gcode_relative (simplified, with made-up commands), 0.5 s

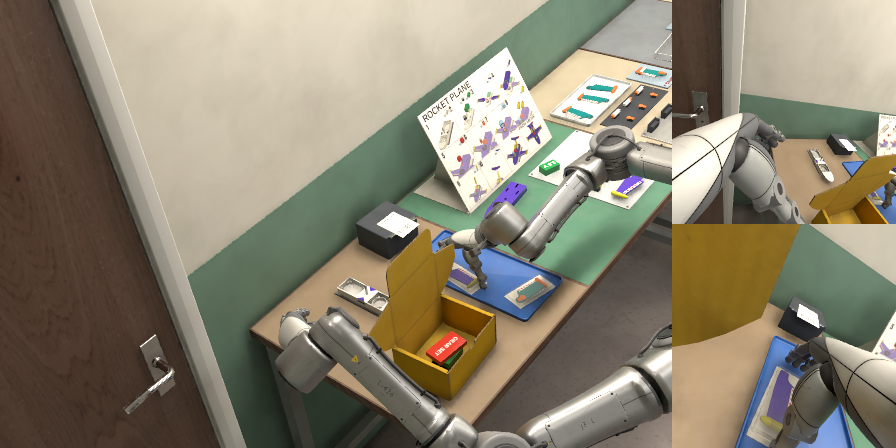R 697 -3 824, 5 10 -99, 97 -24 3, 104, tips 8 -17 129, 25 119 131, 7 119 131, -11 120 128. L 672 496 1103, -1 -74 -67, -100 2 0, 104, tips 9 10 133, 25 -112 135, 7 -113 135, -11 -113 131. Base. Camera -136 1263 2218, 54 -57 -62, -79 -60 -15

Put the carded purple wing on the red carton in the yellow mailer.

T1 G91 G1 X-0.5 Y0.2 Z-2.1
T1 M100 (thumb) 0.2 4.6 3.2
T1 M100 (index) 0.4 -5.2 3.2
T1 M100 (middle) -1.0 -4.1 3.0
T1 M100 (ring) 0.0 -6.1 3.0
